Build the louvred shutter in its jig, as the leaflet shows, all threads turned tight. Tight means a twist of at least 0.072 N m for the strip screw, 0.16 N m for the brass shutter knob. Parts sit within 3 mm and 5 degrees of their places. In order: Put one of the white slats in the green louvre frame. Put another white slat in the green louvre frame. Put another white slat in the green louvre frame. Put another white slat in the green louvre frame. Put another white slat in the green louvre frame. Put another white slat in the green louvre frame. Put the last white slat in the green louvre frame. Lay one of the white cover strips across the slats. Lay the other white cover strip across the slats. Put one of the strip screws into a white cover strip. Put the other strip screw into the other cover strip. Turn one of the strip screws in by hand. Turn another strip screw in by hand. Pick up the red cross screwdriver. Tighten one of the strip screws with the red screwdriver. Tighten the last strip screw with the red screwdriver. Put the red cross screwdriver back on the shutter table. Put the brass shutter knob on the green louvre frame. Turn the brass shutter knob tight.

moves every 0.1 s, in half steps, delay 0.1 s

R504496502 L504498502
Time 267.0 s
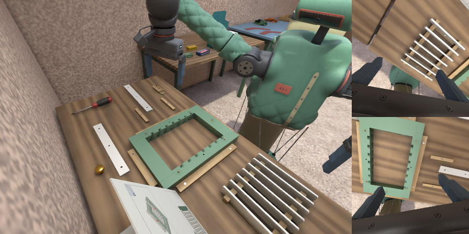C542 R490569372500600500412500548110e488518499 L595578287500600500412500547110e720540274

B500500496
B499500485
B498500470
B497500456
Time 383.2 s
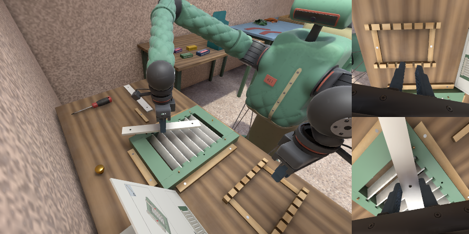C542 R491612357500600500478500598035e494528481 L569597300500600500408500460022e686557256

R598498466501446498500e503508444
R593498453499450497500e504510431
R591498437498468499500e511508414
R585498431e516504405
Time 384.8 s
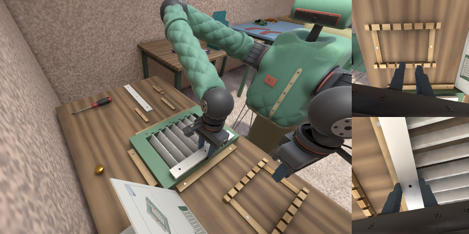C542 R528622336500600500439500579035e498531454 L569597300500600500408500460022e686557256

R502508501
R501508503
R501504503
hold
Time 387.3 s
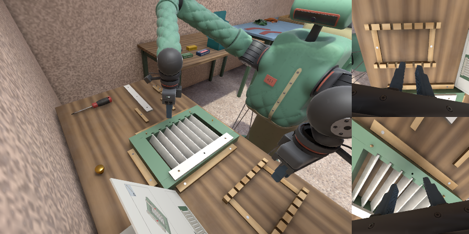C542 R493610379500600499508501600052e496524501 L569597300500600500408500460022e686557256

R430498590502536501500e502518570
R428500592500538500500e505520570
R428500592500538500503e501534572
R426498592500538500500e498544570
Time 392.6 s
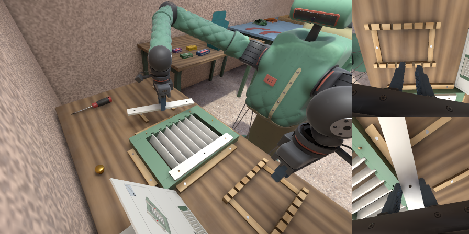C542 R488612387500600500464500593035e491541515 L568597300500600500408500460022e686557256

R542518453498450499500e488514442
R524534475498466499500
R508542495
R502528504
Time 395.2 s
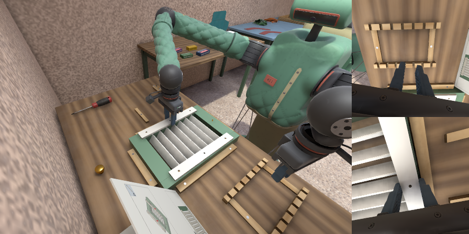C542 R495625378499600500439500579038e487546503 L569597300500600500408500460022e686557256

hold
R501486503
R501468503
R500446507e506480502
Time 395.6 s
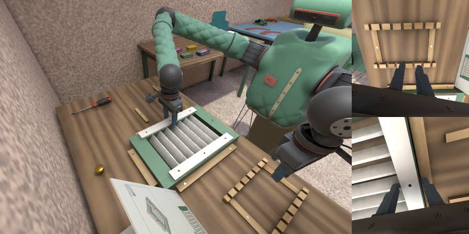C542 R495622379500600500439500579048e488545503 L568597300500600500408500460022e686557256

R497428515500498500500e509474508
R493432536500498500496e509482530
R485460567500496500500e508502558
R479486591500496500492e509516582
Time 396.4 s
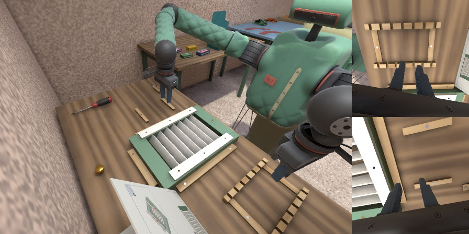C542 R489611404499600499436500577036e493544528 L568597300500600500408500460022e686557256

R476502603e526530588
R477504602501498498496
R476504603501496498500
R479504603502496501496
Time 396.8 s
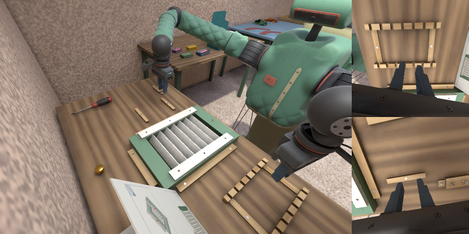C542 R483613428500600499434501575028e501553554 L568597300500600500408500460022e686557256

R479504603502498501500e536538576
R478506600500498500497e540534574
R477508597500496500500
R484518576
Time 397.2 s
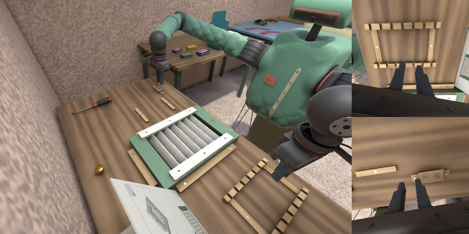C542 R478614449500600499432501574021e511562572 L568597300500600500408500460022e686557256

R491538547
R497538519
R499522504
hold
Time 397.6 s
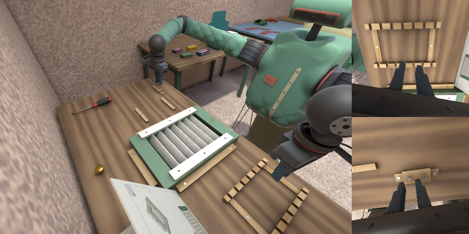C542 R477621455500600499432500573021e514567577 L568597300500600500408500460022e686557256

hold
hold
hold
R503496499
R504496498
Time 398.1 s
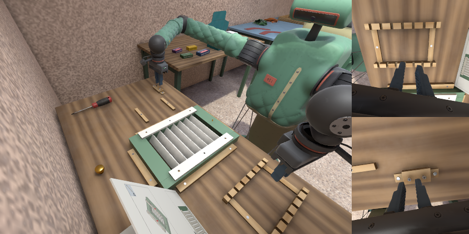C542 R477621455500600500432500573021e514567577 L568597300500600500408500460022e686557256

R505496496
hold
hold
hold
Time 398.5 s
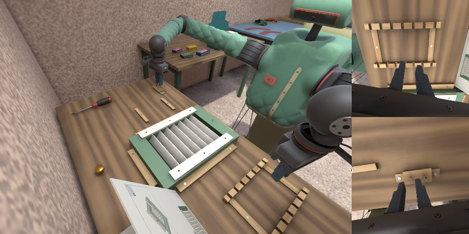C542 R477621455500600500432500573021e513567576 L568597300500600500408500460022e686557256

R503520499
R506540499
R504544500
R504528500e494498491
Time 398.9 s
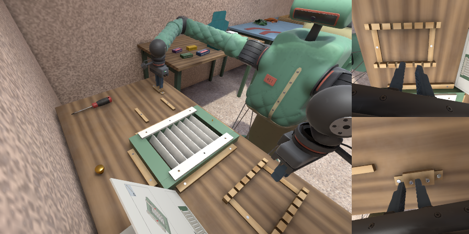C542 R478627455500600500432500573021e513568576 L568597300500600500408500460022e686557256

hold
R503500499
hold
R502496501500500500479
R502496501
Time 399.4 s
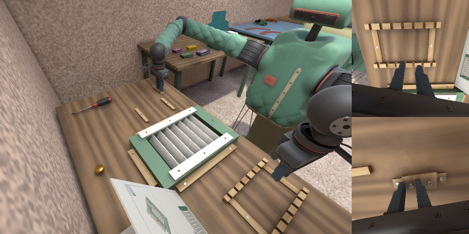C542 R478630455500600500432500573021e513568576 L568597300500600500408500460022e686557256

hold
hold
hold
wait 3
R501486498
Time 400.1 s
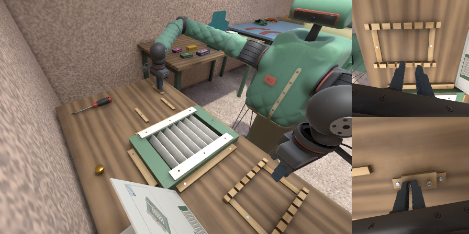C542 R478630455500600500432500573008e513568576 L568597300500600500408500460022e686557256

R501470498
R503438499
R505414496
R511416479500496500500
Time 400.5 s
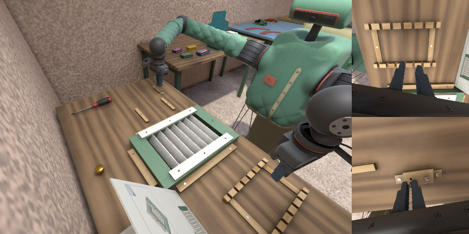C542 R478621455500600499432500573008e513567576 L568597300500600500408500460022e686557256

R521434456500492500500e474456455
R531462430502488501500
R539482411502486501500
R545496401501484498500
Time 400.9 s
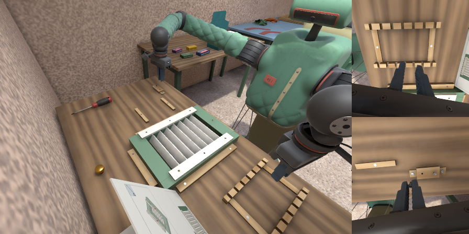C542 R483610441499600500427499568008e507557565 L568597300500600500408500460022e686557256

R545496398498484499500e452460402
R544496400498484499500e457456401
R546496399498482499500
R545498401500482500500
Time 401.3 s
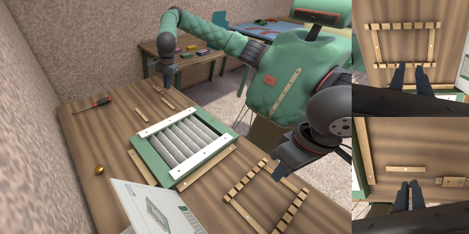C542 R491610423500600500420500560008e500551551 L568597300500600500408500460022e686557256

R545498401499484502500e464474391
R544498402499484502500e469474389
R543496401498484499500e474478390
R544496400498484499500e477482385
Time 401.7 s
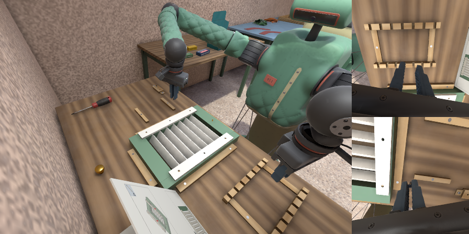C542 R500610402499600501413499550008e493544530 L568597300500600500408500460022e686557256

R544496400498484499500e481484383
R544498402499484502500e484490385
R545498401500482500500e488494383
R544498400500482500500e494496381
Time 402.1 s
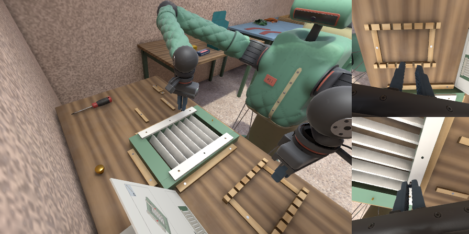C542 R510610378500600501407500538008e490539501 L569597300500600500408500460022e686557256

R543498401498484499500e499496385
R544498402497484501500e502500387
R543496404497484501500e506502387
R543496401500482500500e510506385
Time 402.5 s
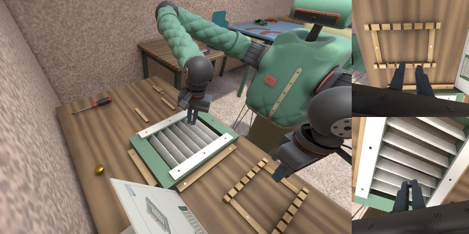C542 R519610356500600500403500526008e490537478 L569597300500600500408500460022e686557256

R541498403500484500500e514510387
R539504411499484502500e514518394
R531512430497488501500e511522417
R519526460e505524444
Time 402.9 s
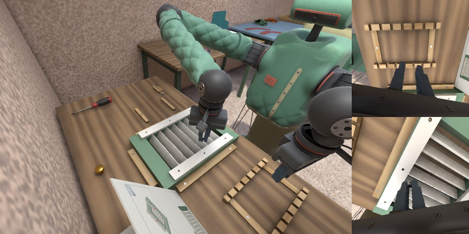C542 R527611337500600501401500516008e493538458 L569598300500600500408500460022e686557256

R510536485498496499500
R503526499
R501508503
hold
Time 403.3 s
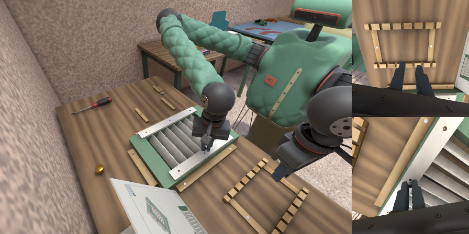C542 R528617335500600500401500514008e493541456 L568597300500600500408500460022e686557256

hold
hold
hold
R498498506
hold
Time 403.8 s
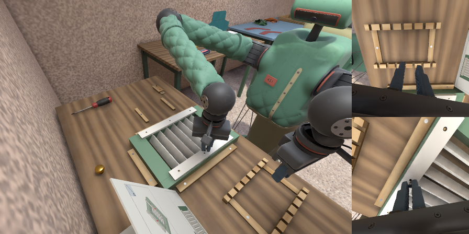C542 R528617335500600500401500514008e493541455 L569597300500600500408500460022e686557256

hold
hold
R503506502
R505514503
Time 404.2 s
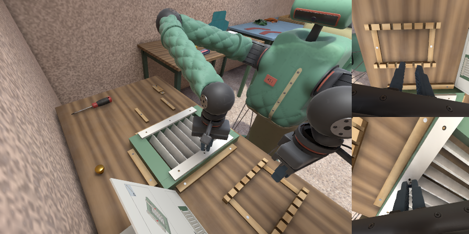C542 R528617336500600500401500514008e493542456 L569597300500600500408500460022e686557256

R503518502
R502514501
hold
R502500504
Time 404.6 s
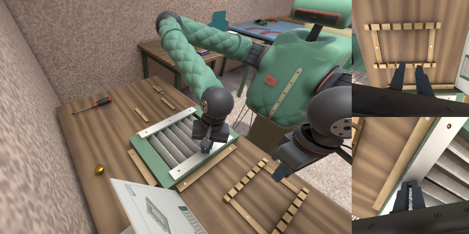C542 R528621335500600500401500514008e493543455 L568597300500600500408500460022e686557256

hold
hold
R501504503
R499508502500506500500
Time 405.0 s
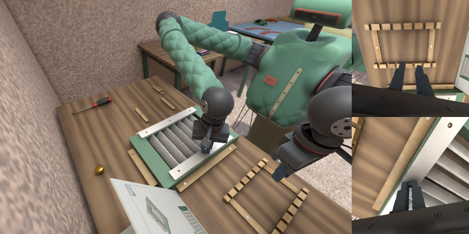C542 R528621336500600500401500514008e492544455 L569597300500600500408500460022e686557256

R499506502500536500500e504500486
R501500503500566500500
R501496503499582502500e510482488
R501496503499588502500
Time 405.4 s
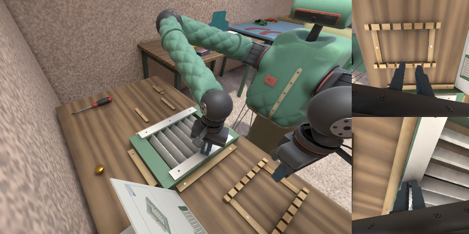C542 R528622335500600500414500551008e494541455 L569597300500600500408500460022e686557256

R501496503500588500500e511480486
R501496503500586500500
R500496504500584500500e513482484
R500496504500582500500
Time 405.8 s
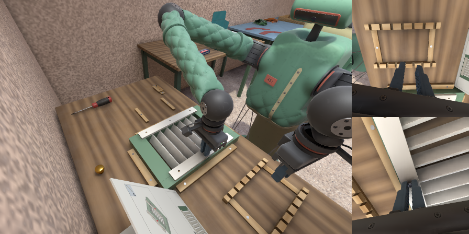C542 R528622335500600500452500588008e495536454 L569597300500600500408500460022e686557256

R500496504500554500500
hold
hold
hold
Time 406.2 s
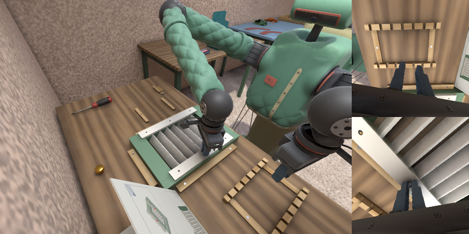C542 R528622335500600500482500598008e497533454 L569597300500600500408500460022e686557256

R500496504500500500510
R501496503500500500508
hold
R501496503
R501490503
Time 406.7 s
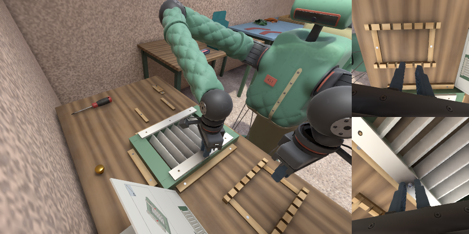C542 R528622336501600500483500599016e497533454 L568597300500600500408500460022e686557256

R501476503
R497454508500496500500e507486500
R494432517500492500500
R484432542500490500500
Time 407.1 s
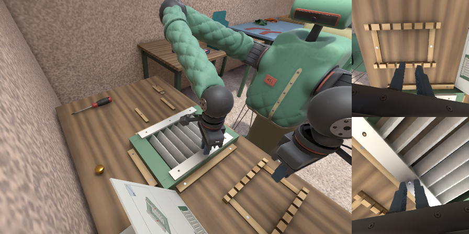C542 R528618336501600500482500598016e498531455 L568598300500600500408500460022e686557256

R468460575500490500500
R457486599500488500500e476510589
R452500607500488500500e479512596
R454502608500490500500e481516600
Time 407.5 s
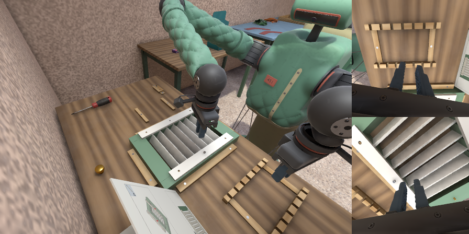C542 R522609349500600500474500597016e495528471 L568597300500600500408500460022e686557256

R453502610502490501500e483524603
R454502611502488501500e487526604
R454502608500488500500e491528602
R453502610500488500500e495530607
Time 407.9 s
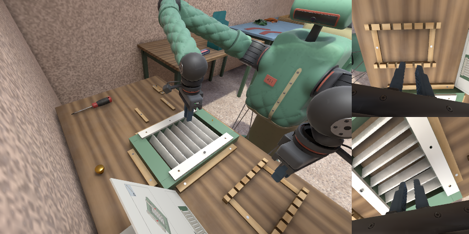C542 R511610374500600500465500594016e492532500 L569597300500600500408500460022e686557256

R453502610500490500500e501532605
R454502611503490499503e505534603
R455500607502488501500e510534599
R454502608500488500500e515536602
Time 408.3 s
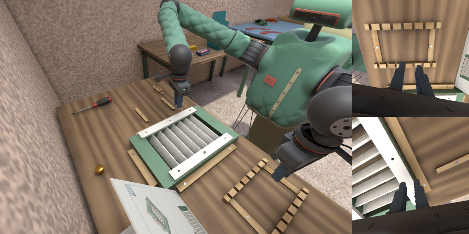C542 R501611396500600500458500591019e494538525 L568597300500600500408500460022e686557256

R454504608500490500500e520538598
R453502610500490500500e523542596
R455502607502488501500e526544593
R454502608502488501500e529544591
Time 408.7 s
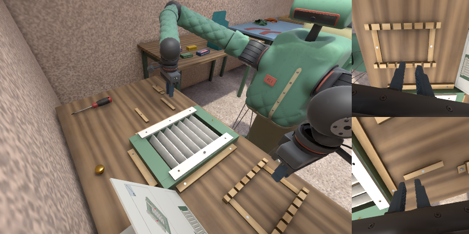C542 R493612416500600500452500587019e498544542 L569597300500600500408500460022e686557256

R454502608502490501500e533544586
R454502608500490500500e537544583
R455502607501488498500
R455502607500488500500
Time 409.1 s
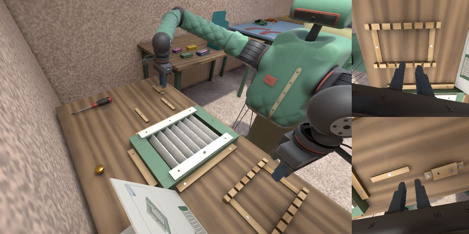C542 R483613438500600500445500583019e506554563 L568597300500600500408500460022e686557256

R457504603502490501500
R464518584502492501500
R477538554e517524525
R491540525
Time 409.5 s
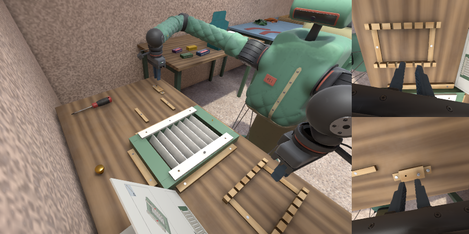C542 R473617460500600500438500579019e516566580 L568597300500600500408500460022e686557256

R498518506
hold
hold
hold
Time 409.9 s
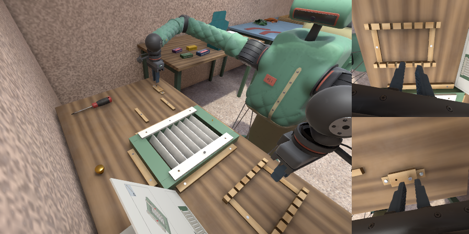C542 R472621462500600500438500579019e517567581 L568597300500600500408500460022e686557256

hold
R504496498
R503496495
hold
hold
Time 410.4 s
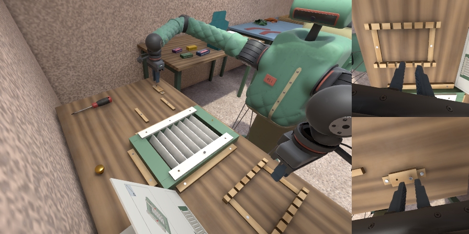C542 R472621462500600500438500579019e517566580 L568597300500600500408500460022e686557256

hold
R502520501
R502540501
R502542501
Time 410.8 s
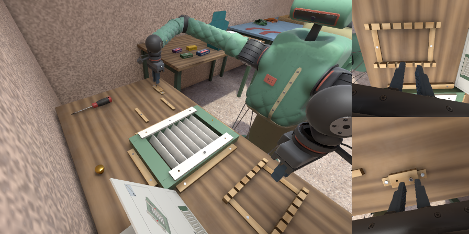C542 R472625462500600500438500579019e516568580 L568597300500600500408500460022e686557256

R503530499
R503512499
hold
hold
